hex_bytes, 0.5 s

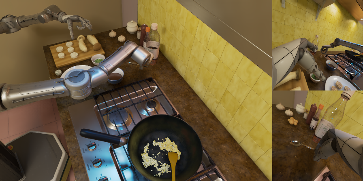R 51 838 929, -10 98 18, 48 -11 87, 0, tips 18 39 122, 20 54 124, 7 47 73, -11 45 65. L -327 695 1063, 44 53 -72, -89 34 -29, 104, tips 9 10 133, 26 -112 135, 6 -113 135, -11 -43 71. Camera 1814, 1 76 65, 100 -1 0

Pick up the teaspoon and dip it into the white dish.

81080F78E800800800FF08008008008057EC7F98008008008008008008657DA7BC800800800000800800800800800800800800800800800800
